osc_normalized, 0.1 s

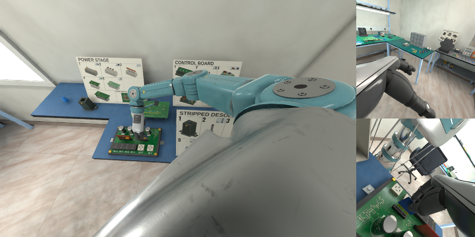R 427 -102 871, 1 14 -99, -71 70 9, 0, tips 15 41 124, 21 53 125, 5 54 125. L 421 297 1185, 76 11 -64, 15 -99 0, 96, tips 15 12 123, 21 -106 124, 4 -106 125. Base. Head -44 56. Camera 90 -49 1448, 40 -38 -83, -69 -72 0

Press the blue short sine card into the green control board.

[0.000, 0.002, -0.016, 0.015, -0.004, -0.007, 1.00, 0.000, 0.000, 0.000, 0.000, 0.000, 0.000, 0.000, 0.000, 0.000, 0.000, 0.000, 0.000, 0.000, 0.000, 0.000, -1.00, 0.000, 0.000, 0.000, 0.000, 0.000, 0.000, 0.000, 0.000, 0.000, 0.000, 0.000, 0.000, 0.000, 0.000]
